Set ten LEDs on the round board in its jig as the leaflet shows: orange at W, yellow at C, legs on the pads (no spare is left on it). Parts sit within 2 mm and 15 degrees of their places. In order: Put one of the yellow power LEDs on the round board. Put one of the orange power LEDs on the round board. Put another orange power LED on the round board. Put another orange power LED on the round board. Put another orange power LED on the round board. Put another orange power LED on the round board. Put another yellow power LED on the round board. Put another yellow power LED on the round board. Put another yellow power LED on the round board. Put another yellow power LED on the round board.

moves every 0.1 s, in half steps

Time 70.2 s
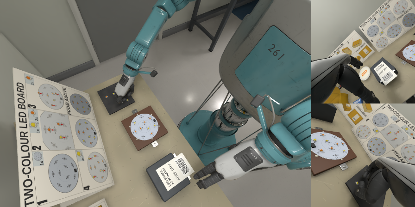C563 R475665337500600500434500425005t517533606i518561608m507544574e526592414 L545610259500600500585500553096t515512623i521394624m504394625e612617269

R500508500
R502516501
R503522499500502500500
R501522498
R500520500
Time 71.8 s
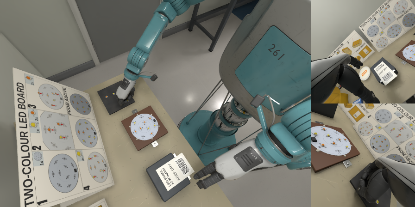C563 R475671336500600500433500425000t517537607i519555608m507544574e527595411 L545610259500600500585500553096t515512623i521394624m504394625e612617269

Rt501501498i501498498m500500498
R501498503m500500497
R499490502t500503499i500497499m500500497
R503480492500498500500m500500497
R507476478500492500500t500503499i500497499m500500497
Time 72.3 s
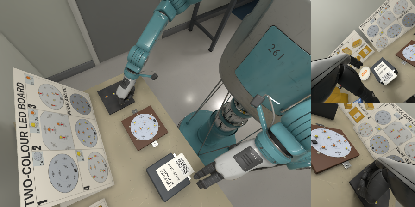C563 R476668336500600500434500425000t517536606i519554608m507544570e527594412 L545610259500600500585500553096t515512623i521394624m504394625e612617269

R514474459500482500500m500500497
R522474443500474500500t501504498i501497498m500500497
R529476428500472500500m500500497
R536478414500470500500
R539484406500470500500m500500498e478508441
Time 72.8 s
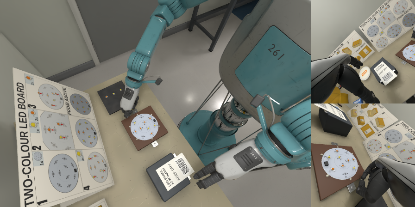C563 R483662318500600500454500411000t518536606i519554608m507544566e523595404 L545610259500600500585500553096t515512623i521394624m504394625e612617269

R538494403500470500500
R536502409498470499500
R533510422498470499500
R526512436500474500500
R518514452500478500500
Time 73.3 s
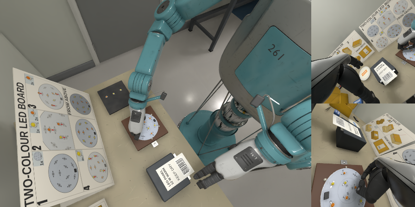C563 R492664297500600500478500402000t518536606i519554608m507544565e519597387 L545610259500600500585500553096t515512623i521394624m504394625e612617269

R512510470500486500500
R506506487
hold
hold
hold
R504504498500506500500
